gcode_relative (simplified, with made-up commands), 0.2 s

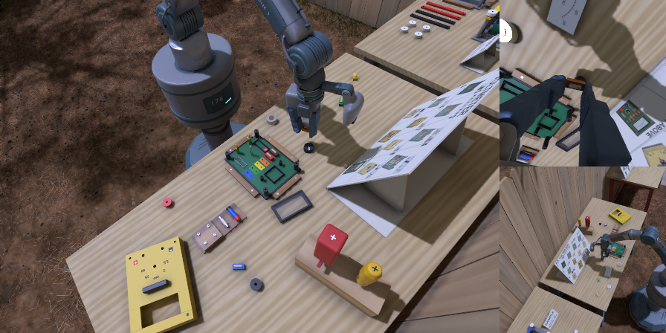R 634 44 77, 7 4 -100, 92 38 8, 29. Base. Camera 969 -352 697, -49 25 -84, 62 78 -13

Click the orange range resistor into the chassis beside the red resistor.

G91 G1 X-12.5 Y-54.0 Z-0.2 A-0.3 B0.1 C-8.1 S17.8
